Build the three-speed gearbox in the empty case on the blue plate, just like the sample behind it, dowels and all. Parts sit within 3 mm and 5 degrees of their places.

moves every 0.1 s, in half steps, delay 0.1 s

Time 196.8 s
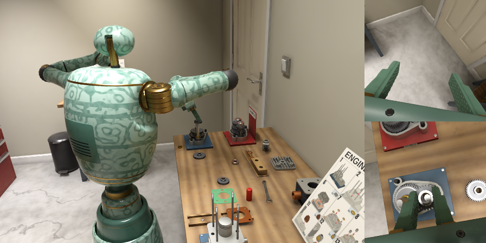C522 R518632597543590505511500401023e548569549 L406593693542571557580500440079e320566630

R496506501
R493512502
R494514500
R498512499
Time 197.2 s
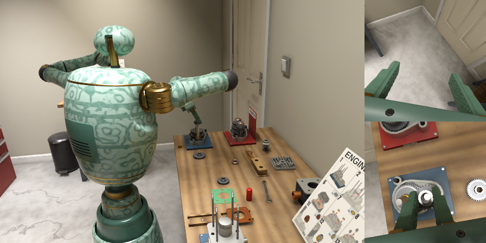C522 R517634598543590505511500401023e548570550 L406593693542571557580500440079e320566630

R498512499
R500512500
R500512500
R501510498
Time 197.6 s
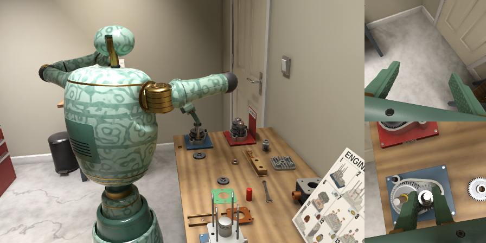C522 R517637598543590505511500401023e548572551 L406593693542571557580500440079e320566630

hold
hold
R498500499
hold
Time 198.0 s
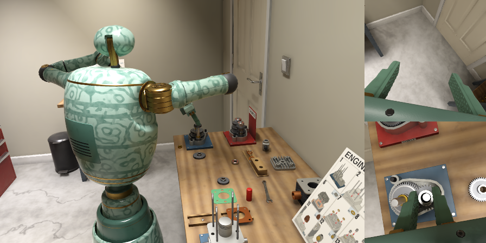C522 R517638598543590505511500401023e548573550 L406593693542571557580500440079e320566630

hold
hold
R501522498
R501544498
R503554499
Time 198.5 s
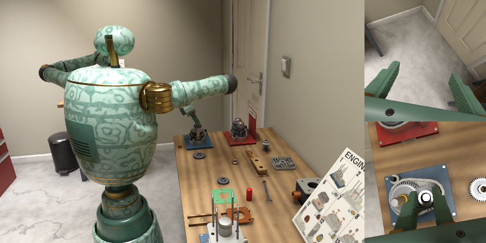C522 R517640598543590505511500401023e548574551 L406593693542571557580500440079e320566630

R502552501500500500500
R501540498
R499526497
R498512499
